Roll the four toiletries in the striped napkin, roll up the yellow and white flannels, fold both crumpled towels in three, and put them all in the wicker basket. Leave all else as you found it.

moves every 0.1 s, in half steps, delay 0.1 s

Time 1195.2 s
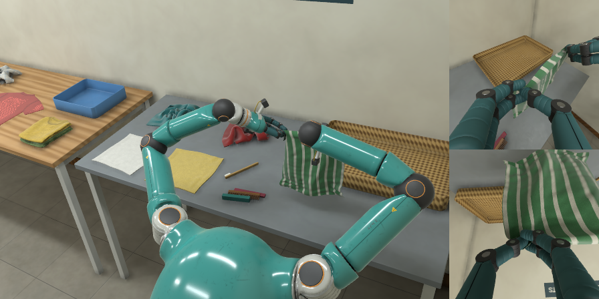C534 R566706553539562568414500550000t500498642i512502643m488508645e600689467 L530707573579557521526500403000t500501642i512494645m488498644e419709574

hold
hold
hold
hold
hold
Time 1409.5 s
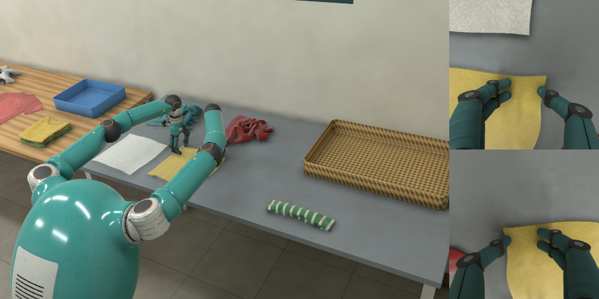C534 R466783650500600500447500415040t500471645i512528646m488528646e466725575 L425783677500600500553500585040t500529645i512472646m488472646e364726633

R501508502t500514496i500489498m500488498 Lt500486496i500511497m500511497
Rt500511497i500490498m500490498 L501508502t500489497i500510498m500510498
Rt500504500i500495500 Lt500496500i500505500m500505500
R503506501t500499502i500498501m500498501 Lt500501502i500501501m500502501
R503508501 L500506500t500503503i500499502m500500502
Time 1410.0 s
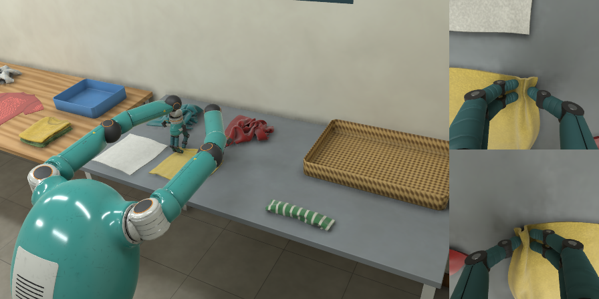C534 R466784650500600500447500415012t500487642i512516644m488515644e466726575 L425783677500600500553500585012t500513642i512484644m488484644e364726633

Rt500497502i500501502m500501502 Lt500504502m500499501
L501508502
Rt500498501m500502501 Lt500503501m500498501
Rt500498501i500502501 L501510502
Rt500498501m500502501 Lt500503502i500498502
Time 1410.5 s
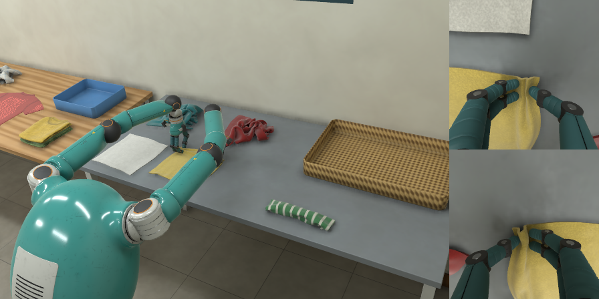C534 R466784650500600500447500415015t500484644i512516645m488515645e466726575 L425783677500600500553500585015t500517644i512484645m488484645e364726633

Rt500495501i500504501m500504501 Lt500505502i500496502m500496502
Rt500493501i500506501m500507501 L501508502t500507502i500493502m500493502
Rt500493501i500507501m500508501 Lt500507501
Rt500494501i500508502m500508502 Lt500507501i500492501m500492501
Rt500495501i500508502m500508502 Lt500506501i500492501m500492501
Rt500495501i500508502m500507502 Lt500505501i500492502
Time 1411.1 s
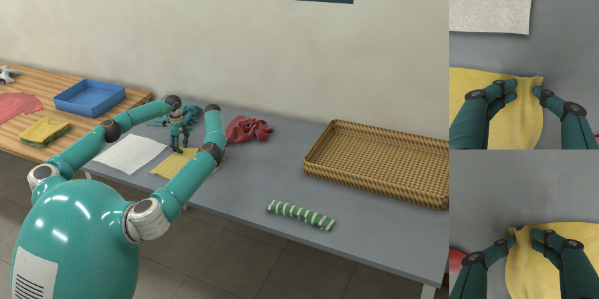C534 R466784651500600501447501415026t500477645i512520645m488520646e466726575 L425783677501600500553499585027t500523645i512479645m488479646e364726633

R500508500i500508502m500507502 L500508500t500504501i500493502m500493502
Rt500502500i500501501m500500501 Lt500498500i500499501m500500501
Rt500511497i500494499m500493499 Lt500489497i500507499m500507499
Rt500519493i500487496m500486496 Lt500481493i500513496m500514496
R502510499t500521492i500484495m500484495 Lt500480492i500515495m500516495
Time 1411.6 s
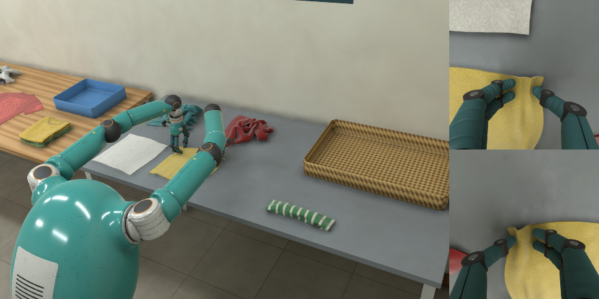C534 R466784650500600500447500415016t500484643i512517645m488517645e466726575 L425783677500600500553500585016t500516643i512482645m488482645e364726633

Rt500516493i500486496m500486495 Lt500485494i500513496m500514496
Rt500506499i500492499m500493499 Lt500494499i500506499m500506499
Rt500501501i500497500m500497500 L498506501t500499501i500502501m500502501
R502508499t500498502i500499501m500499501 Lt500501502i500500501m500500501
Rt500498502i500500501m500500501 Lt500502502i500499501m500499501
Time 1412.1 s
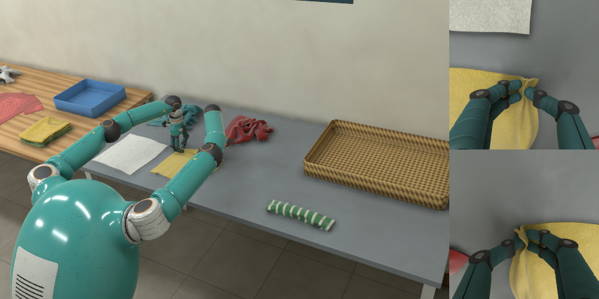C534 R466784650500600501447501415003t500491641i512511644m488510644e466726575 L425783677501600500553500585003t500509641i512489644m488489644e364726634

Rt500496502i500501501m500501501 Lt500503502i500498501m500498501
Rt500497502i500502501m500502501 L501510502t500503502i500498502
R503510501t500496502i500504502m500504502 Lt500505502i500497502m500496502
Rt500495503i500505503m500505503 Lt500507503i500496503m500496503
Rt500495503i500505503m500506503 L500508500t500507503i500495503m500495503
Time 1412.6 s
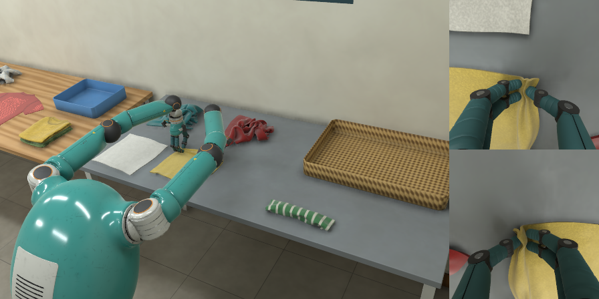C534 R466784651500600501447501415008t500487644i512512645m488511645e466726575 L425783677501600500553499585007t500512643i512488645m488488645e364726633

Rt500500501i500502501m500502501 Lt500501501i500498501m500498501
R502510499t500510496i500495498m500494498 Lt500491497i500505498m500505498
Rt500517492i500489496m500488495 Lt500484493i500510496m500510496
Rt500514494i500490497m500490497 Li500510496m500510496
Rt500517491i500487495m500487494 L499508503t500483491i500513495m500513495
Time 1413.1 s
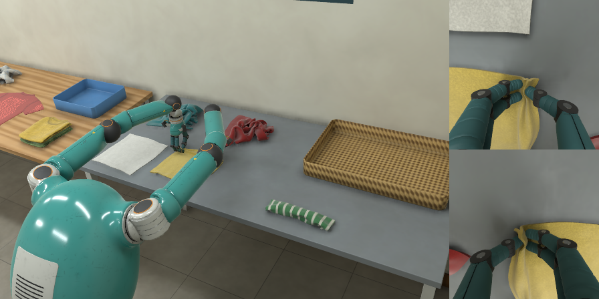C534 R466784650500600501447501415001t500491643i512509644m488508644e466726575 L425783677501600500553500585001t500509643i512491644m488491644e364726634

Ri500487495m500486495 Lt500482491i500513495m500513495
Rt500518490i500486494m500486494 Lt500482490i500514494m500514494
Rt500519490m500486494 Lt500482490
Ri500486494
hold
R502510499 Lt500482490
hold
L499510503
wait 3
R502502499 L498502501
R502496499499498498500 L498496501
R500486500i500486494 L499484498503498501500
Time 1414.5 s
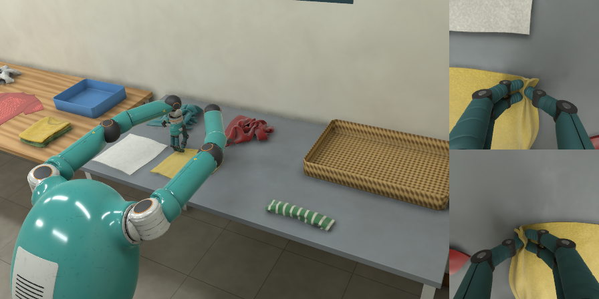C534 R466784651501600500447501415000t500491643i512509644m488508644e466725575 L425783677500600500553500585001t500509643i512491644m488491644e363726634

R499474498502498499500 L498472496504498498500
R498468496504498498500 L498468496504498498500
R498468496504498498500 L498470496504498498500
R498470496504496498500m500485494 L497470495504498498500
R497468495504496498500 L494468494504498498500
